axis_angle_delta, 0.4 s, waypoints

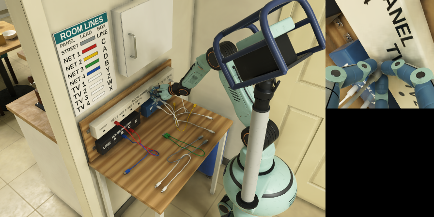R 643 -88 210, 83 7 -55, 35 -84 42, 9, tips 0 -12 147, 8 6 147, -11 10 145. Base. Camera -186 913 1200, 46 -61 -64, -80 -60 -1

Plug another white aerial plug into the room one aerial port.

position: -0.5 -0.1 -0.3; rotation: 0.07 -0.54 -0.84 1.8; gripper: 1.8; thumb: 0.0 -0.6 0.0; index: 0.5 0.3 0.0; middle: -0.5 0.3 0.0
base: 0.0 0.0 0.0
